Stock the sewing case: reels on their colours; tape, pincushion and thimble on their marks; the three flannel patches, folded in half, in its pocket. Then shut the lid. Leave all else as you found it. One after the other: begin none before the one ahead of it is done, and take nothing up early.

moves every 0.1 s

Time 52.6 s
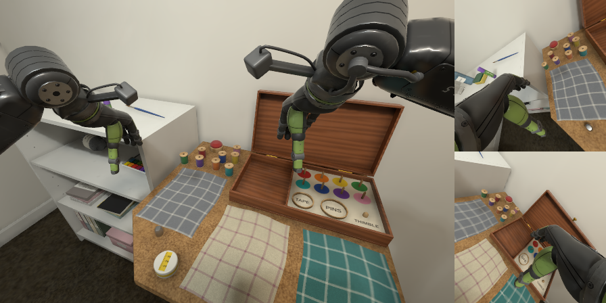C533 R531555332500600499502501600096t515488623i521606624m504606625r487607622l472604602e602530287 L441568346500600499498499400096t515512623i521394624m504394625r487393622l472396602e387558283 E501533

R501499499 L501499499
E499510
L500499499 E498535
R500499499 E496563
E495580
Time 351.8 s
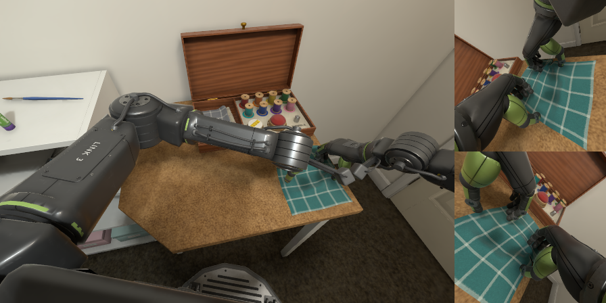C552 R575628330500600501456499590049t515514624i521579625m504578625r487579622l472581609e631563248 L547621323500600500447500415046t515484624i521423625m504423625r488422622l472420610e458568319 E509552

hold
R500504499
hold
R500504499t501501500
hold
Rt501502500
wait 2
Rt500505500i500495500m500496500r500495500l500494500
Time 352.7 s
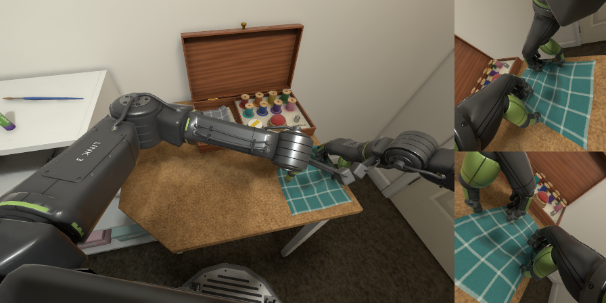C552 R575628330500600500456500590049t515514624i521579625m504578625r487579622l472581609e631563249 L547622323500600500447500415046t515484624i521423625m504423625r488422622l472420610e458569319 E509552

hold
Rm500496500r500495500l500494500
Ri500495500m500496500r500495500l500494500
Rt500505500m500496500r500495500l500494500
Rt500501500i500495500m500496500r500495500l500494500
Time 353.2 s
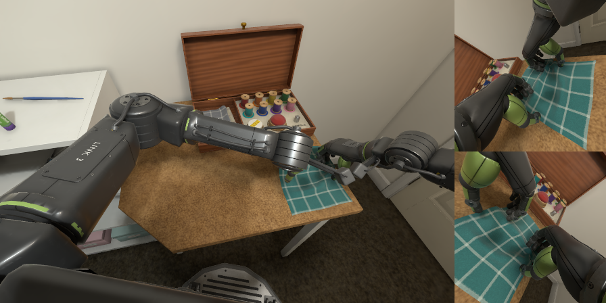C552 R575628330500600500456500590042t515515624i521572625m504571625r488570622l472570609e631563249 L547621323500600500447500415046t515484624i521423625m504423625r488422622l472420610e458568319 E509552

Ri500495500m500496500r500495500l500495500
Ri500495500m500496500r500495500l500495500
Ri500495500m500496500r500495500l500495500
Ri500495500m500496500r500495500l500495500
Ri500495500m500496500r500495500l500495500
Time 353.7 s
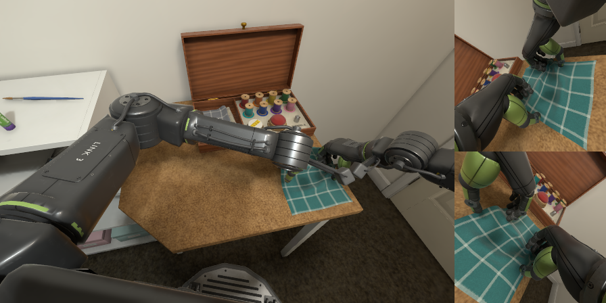C552 R575628330500600500456500590037t515514624i521566626m504566625r488563622l472563609e631563249 L547621323500600500447500415046t515484624i521423625m504423625r488422622l472420610e458568319 E509552

Ri500494500m500496500r500495500l501495500
Ri500493499m500496500r500495500l501495500
Ri500498499m500496500r500494500l500495500
Rm500496500r500494500l500495500
Rm500496500r500494500l500495500
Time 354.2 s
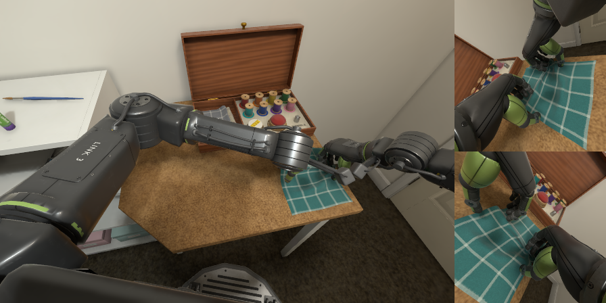C552 R575628330500600501456499590032t515514624i522563625m504560625r487555622l472555609e631563249 L547621323500600500447500415046t515484624i521423625m504423625r488422622l472420610e458568319 E509552

Rm500496500r500494500l500495500
Rm500495500r500494500l500495500
Rm500495500
Rm500495500
Rm500495500
